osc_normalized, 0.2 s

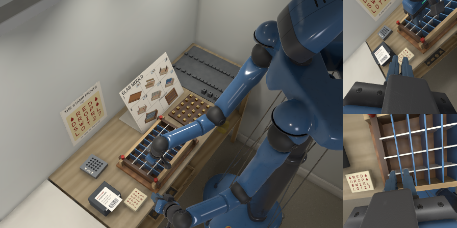R 580 51 129, 22 -14 -96, -57 -82 -1, 18. L 542 290 251, 49 -66 -57, -83 -14 -55, 10. Base. Camera 484 873 1580, 0 -62 -79, -100 -2 2

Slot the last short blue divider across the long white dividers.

[-0.172, 0.122, 0.145, 0.000, 0.000, 0.000, 0.63, 0.000, 0.000, 0.000, 0.000, 0.000, 0.000, 0.79, 0.000, 0.000, 0.000]
